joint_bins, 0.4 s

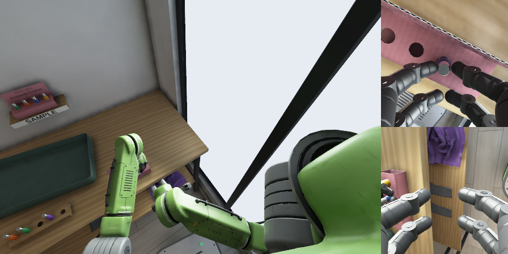R joints -51 -43 41 114 128 110 1, 326 -11 115, 44 9 -89, -88 -17 -45, 30, tips 19 -23 146, 18 23 147, -18 23 146, -18 -23 147. L joints -22 -10 50 62 131 119 -74, 497 66 64, 14 10 -98, 58 -81 0, 15, tips 18 15 147, 18 -16 147, -18 -8 144, -18 9 144. Torso joints 769. Base. Camera 101 -30 808, 56 -25 -79, -40 -92 0

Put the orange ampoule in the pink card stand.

128 128 128 128 128 128 128 61 128 128 128 128 128 128 128 128 128 128 128 128 128 127 130 128 127 130 127 39 128 129 128 128 128 128 128 123 129 128 133 129 128 128 128 128
